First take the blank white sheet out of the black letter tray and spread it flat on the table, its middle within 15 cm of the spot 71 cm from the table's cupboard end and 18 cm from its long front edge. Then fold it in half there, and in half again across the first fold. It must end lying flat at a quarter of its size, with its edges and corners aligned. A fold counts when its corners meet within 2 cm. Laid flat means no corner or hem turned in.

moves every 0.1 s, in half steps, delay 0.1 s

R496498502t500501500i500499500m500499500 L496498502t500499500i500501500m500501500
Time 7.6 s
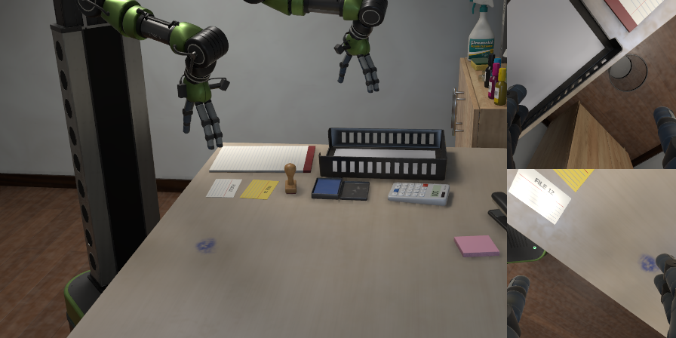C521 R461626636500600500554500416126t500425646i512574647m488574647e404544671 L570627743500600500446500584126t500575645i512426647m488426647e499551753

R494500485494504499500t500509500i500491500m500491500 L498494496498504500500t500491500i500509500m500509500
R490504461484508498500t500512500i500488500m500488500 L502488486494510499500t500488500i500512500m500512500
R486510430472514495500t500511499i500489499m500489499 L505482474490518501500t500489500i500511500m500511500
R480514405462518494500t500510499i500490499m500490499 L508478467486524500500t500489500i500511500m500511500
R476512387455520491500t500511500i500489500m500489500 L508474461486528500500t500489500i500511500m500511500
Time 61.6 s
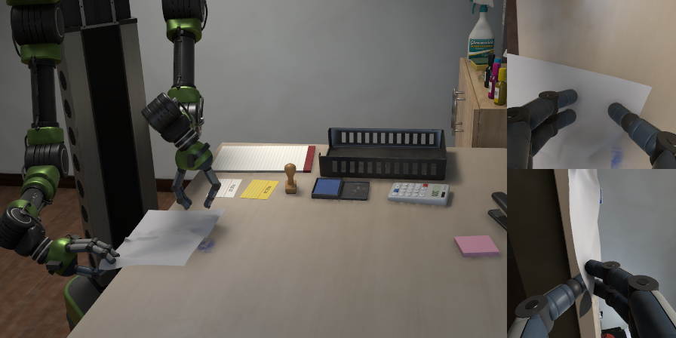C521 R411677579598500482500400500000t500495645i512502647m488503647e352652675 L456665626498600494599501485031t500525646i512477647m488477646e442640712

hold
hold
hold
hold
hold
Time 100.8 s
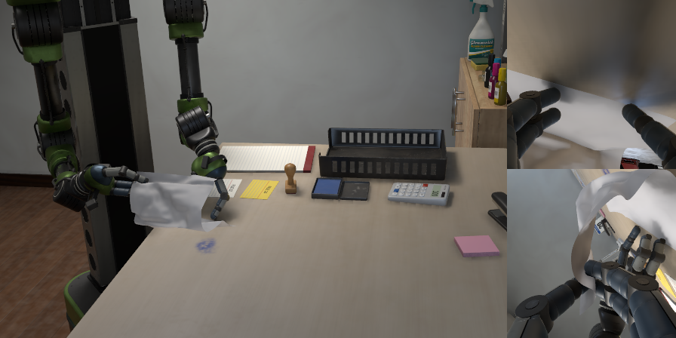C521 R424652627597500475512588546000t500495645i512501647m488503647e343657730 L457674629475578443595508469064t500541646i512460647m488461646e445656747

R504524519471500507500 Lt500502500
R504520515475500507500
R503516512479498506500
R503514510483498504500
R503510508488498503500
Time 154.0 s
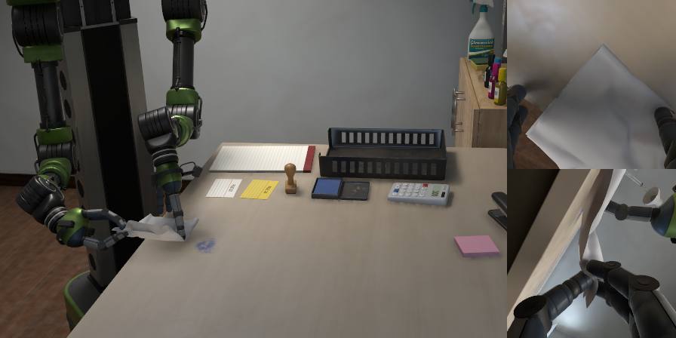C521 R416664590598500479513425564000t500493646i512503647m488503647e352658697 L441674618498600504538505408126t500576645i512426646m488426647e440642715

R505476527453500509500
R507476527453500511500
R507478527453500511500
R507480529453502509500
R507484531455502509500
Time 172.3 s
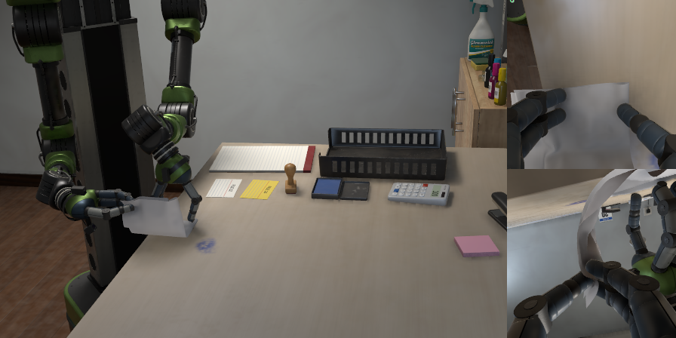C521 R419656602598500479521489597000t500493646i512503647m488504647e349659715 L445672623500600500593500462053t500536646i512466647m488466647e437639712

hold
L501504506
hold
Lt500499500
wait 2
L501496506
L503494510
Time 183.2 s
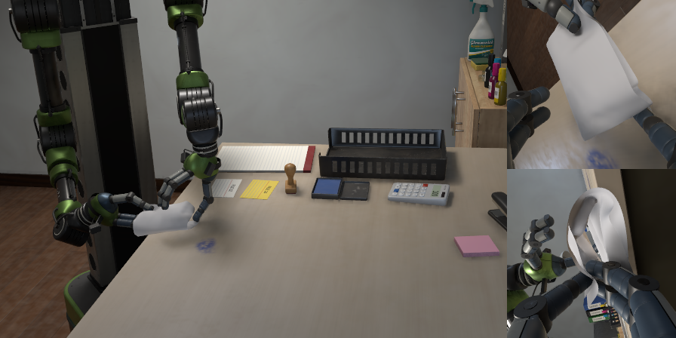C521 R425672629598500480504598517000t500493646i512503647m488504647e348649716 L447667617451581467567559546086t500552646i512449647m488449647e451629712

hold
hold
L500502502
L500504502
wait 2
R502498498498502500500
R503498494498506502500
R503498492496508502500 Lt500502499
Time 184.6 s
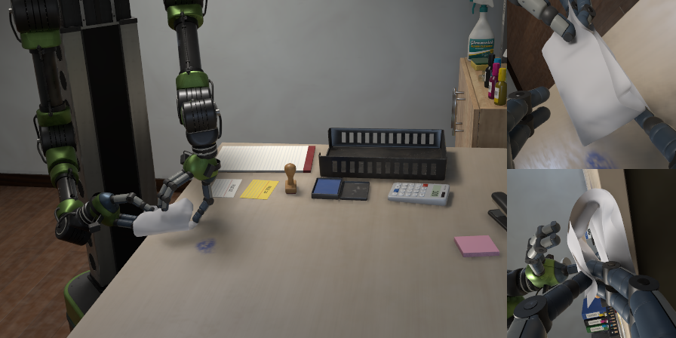C521 R425671626596500473504599514000t500493646i512503647m488504647e348649716 L447667617452581467567559546085t500551645i512449647m488449647e451629712

hold
hold
R500500500500498500500 L496506500505500492500
R498500500500494500500 L494510497512500483500t500504501
R498500500500492500500 L491514495517500476500
R498500500500492500500 L489516495519500470500
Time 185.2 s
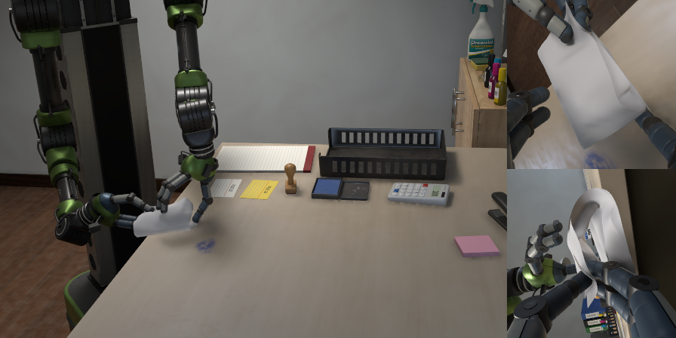C521 R425672626597500474503599513000t500493646i512503647m488504647e348649716 L447668617457585470570553548084t500551646i512449647m488449647e450628710

R500500500500492500500 L489518495522500468500t500505500
R500500500500492500500 L489520495522500466500
R500500500500492500500 L492520497521500470500t500506499
L494518499517500474500
L496516500515500477500t500506499
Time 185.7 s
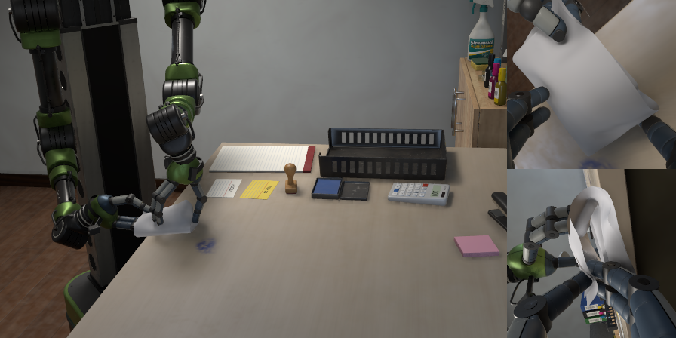C521 R425672626598500480503599514000t500493646i512503647m488504647e349649713 L445671615478596485579527554085t500551646i512449646m488449647e444620701

L498514502512500479500t500506499
L500512502
L500508504505500492500
hold
Li500501501
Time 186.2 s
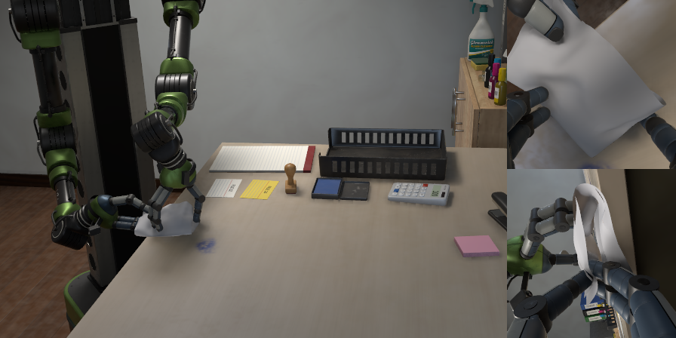C521 R425672626598500481503599514000t500493646i512503647m488504647e349649712 L444673615488599492582514556089t500555645i512448646m488449647e440614697

L502504504t500501501
Li500502501
hold
R502500502 Lt500497500i500503500m500502500
Lt500492500i500506500m500505500
L502506502500498500500t500491500i500507500m500506500
R498498498500502500500 L498506500500496498500t500496500i500503500m500501500
R496500496500504500500 L496506498502494496500t500504500i500497500m500494500
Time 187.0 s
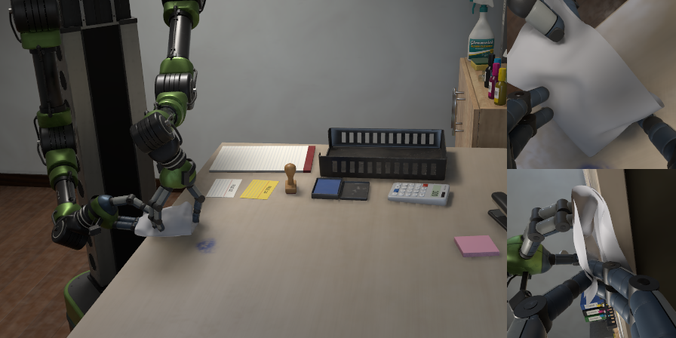C521 R425672626598500481503599514000t500493646i512503647m488504647e349649712 L444673615489599492581514556083t500551645i512449646m488453647e440614696

R497500494500506500500 L494508495502494496500t500507500i500494500m500490500
R496500496 L494508495502494496500t500507500
L496506500502496496500t500507500i500495501
Lt500506500i500495501
Li500496500
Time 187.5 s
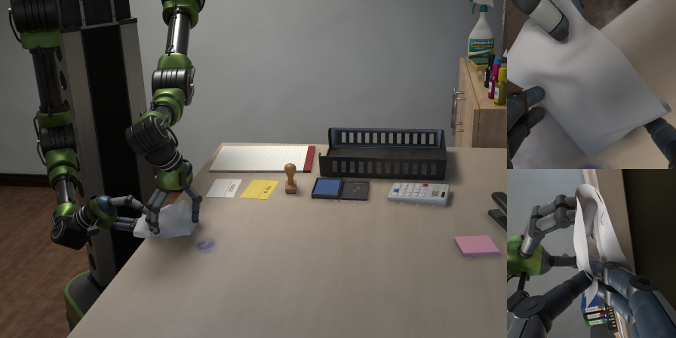C521 R425672625598500478503599514000t500493646i512503647m488504647e349649713 L443673614492599493580511560096t500557646i512444647m488444647e439610693

L502506504t500504500i500496500
Lt500504499
hold
Lt500502500i500499500m500501500
Lt500496500i500503500m500504500
L502502504498500504500t500493500i500505500m500506500
L504496504495502508500t500495500m500504500
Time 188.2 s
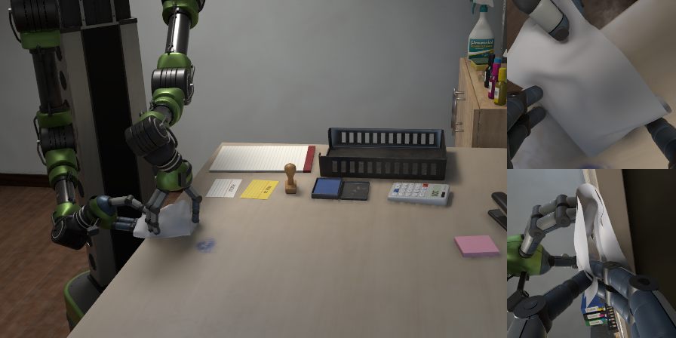C521 R425672625598500478503599514000t500493646i512503647m488504647e349649713 L444673614492599494580510560095t500557646i512442647m488446647e439610693

L507488507493506511500t500496500i500505500m500503500
L511480511488508515500i500505500
L515474514488514519500
L518468516488518521500t500499500m500502500
L520470516488520519500t500501500i500499500m500499500
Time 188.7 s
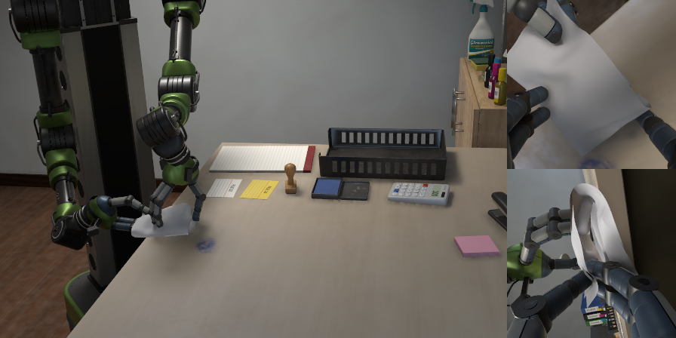C521 R425672624598500478503599514000t500493646i512503647m488504647e349649713 L445670615482598488581522554086t500552646i512448647m488449647e441616698

L520474516490518517500t500506500i500495500m500494500
L515482512493514511500m500493500
hold
hold
hold
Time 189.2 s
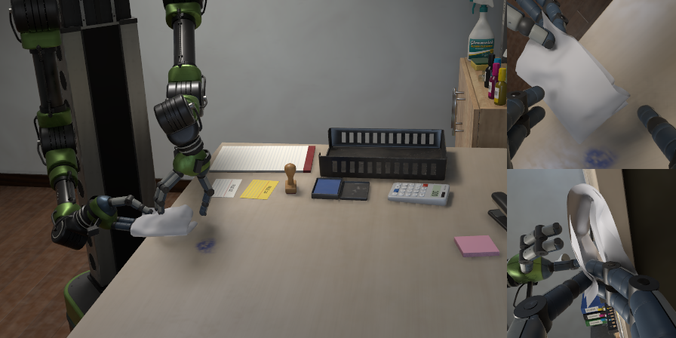C521 R425672624598500478503599514000t500493646i512503647m488504647e349649713 L448666617472595485584532544097t500557646i512444647m488443647e446622703

hold
hold
L500498502
L500498502500500502500
hold
L500498502
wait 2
L503490510500512500500t500492500i500508500m500508500
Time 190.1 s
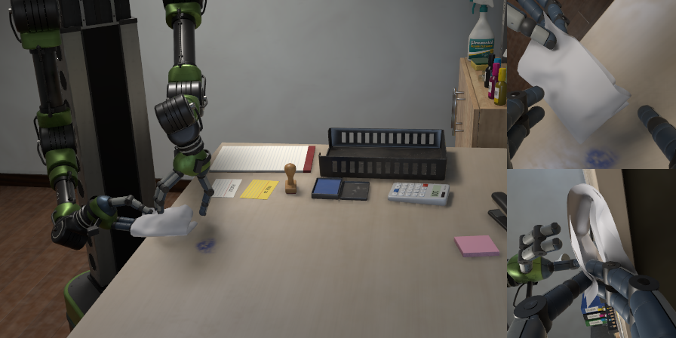C521 R425672624598500478503599514000t500493646i512503647m488504647e349649713 L448666617471594485584533544097t500558646i512444647m488443647e446622703

L506482517500522500500t500488500i500512500m500511500
L509472525500534498500t500489500i500512500m500511500
L509470529500540496500t500489500i500512500m500511500
L508470533501544492500t500488500i500512500m500512500
L508474535501542488500t500498500i500501500m500501500
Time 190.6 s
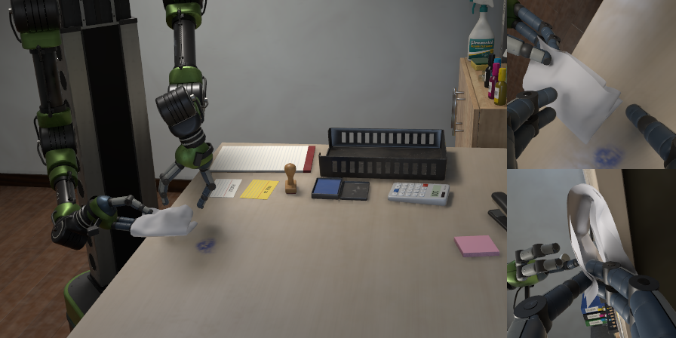C521 R425672624598500478503599514000t500493646i512503647m488504647e349649713 L449661621470595491591532526068t500543646i512459647m488457647e446623705

L506476537502542484500t500495499i500504499m500504499
L506480539502540482500t500496500i500504500m500504500
L503482541500540480500
L503486545498540478500t500498500i500502500m500502500
L498492550498540478500t500492498i500506499m500506499
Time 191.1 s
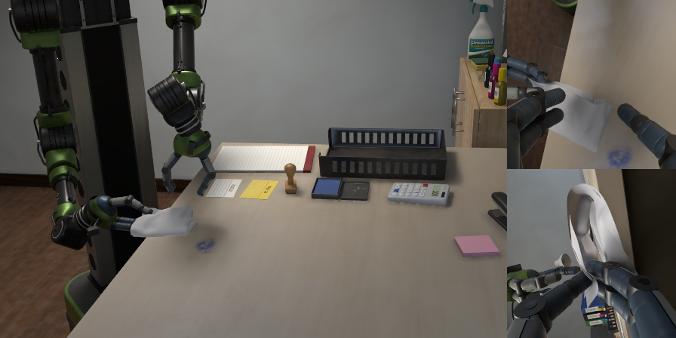C521 R425672624598500478503599514000t500493646i512503647m488504647e349649713 L450657629480598500598520497054t500536646i512465647m488464647e444628710

L496500554496538477500t500499500i500501500m500502500
L494504558496538479500t500501500
L494510556496536481500
L493520545496530485500
L493530529497520490500i500499500
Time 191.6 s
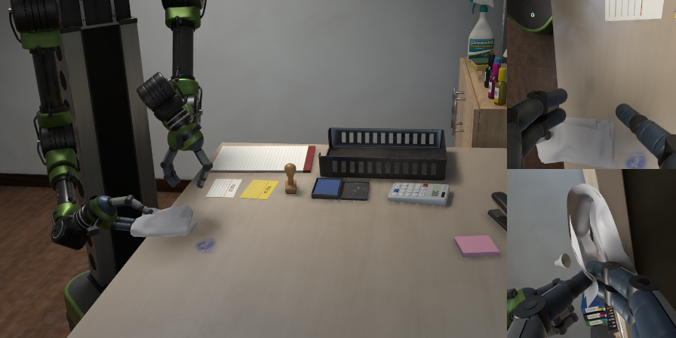C521 R425672625598500478503599514000t500493646i512503647m488504647e349649713 L450657640496600501595504469051t500534645i512467646m488466647e440636722

L494526515499510494500
hold
hold
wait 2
R500494502504500498500
R500490502510500497500
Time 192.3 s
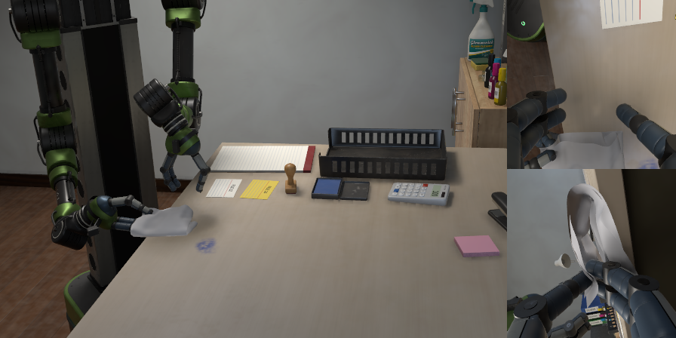C521 R425672624598500478503599514000t500493646i512503647m488504647e349649713 L449661643500600500593500463051t500535645i512466646m488466647e439640728

R498486502519498496500
R498484502523498495500
R498480500529498493500
R498478500533498492500
R496476498537498492500
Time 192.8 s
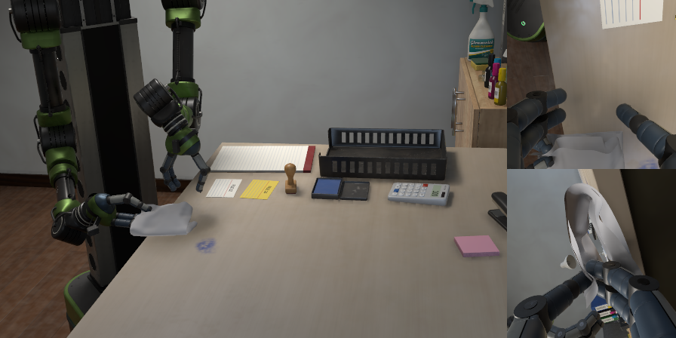C521 R424670624598500479506596527000t500493646i512503647m488504647e348649715 L449661643500600500593500463051t500535645i512466646m488466647e439640728

R497474494541500491500
R495472489543500491500
R495472489543500491500
R495474487543500491500
R496476485543502491500
